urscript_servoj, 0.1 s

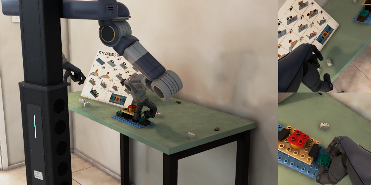R joints 87 49 -140 117 -4 -62 91, 346 -167 784, -1 21 -98, 95 -30 -7, 24, tips 17 20 106, 16 74 107, 6 43 73, -10 41 62, -22 40 57. L joints 28 8 9 113 35 -104 -58, 381 290 888, 0 0 -100, -82 58 0, 25, tips 16 -19 106, 16 -74 108, 7 -44 74, -10 -40 66, -21 -39 59. Torso joints 607. Base. Camera -1294 -1235 1413, 81 54 -24, 55 -83 -1
servoj([1.5104, 0.8516, -2.4439, 2.0345, -0.0639, -1.0751, 1.5889]) # right
rq_move(190) # right
set_thumb([0.017, 0.020, 0.106]) # right
set_index([0.016, 0.074, 0.107]) # right
set_middle([0.006, 0.043, 0.073]) # right
set_ring([-0.010, 0.041, 0.062]) # right
set_little([-0.022, 0.040, 0.057]) # right
servoj([0.4862, 0.1311, 0.1586, 1.9680, 0.6141, -1.8226, -1.0162]) # left
rq_move(189) # left
set_thumb([0.016, -0.019, 0.106]) # left
set_index([0.016, -0.074, 0.108]) # left
set_middle([0.007, -0.044, 0.074]) # left
set_ring([-0.010, -0.040, 0.066]) # left
set_little([-0.021, -0.039, 0.059]) # left
set_torso([0.607])
set_base([0.000, 0.000, 0.0000])

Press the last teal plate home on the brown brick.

servoj([1.5144, 0.8567, -2.4513, 2.0837, -0.0777, -1.1293, 1.5862]) # right
rq_move(191) # right
set_middle([0.006, 0.044, 0.073]) # right
set_ring([-0.010, 0.041, 0.064]) # right
set_little([-0.022, 0.040, 0.058]) # right
rq_move(187) # left
set_thumb([0.016, -0.019, 0.107]) # left
set_base([0.000, 0.000, -0.0001])
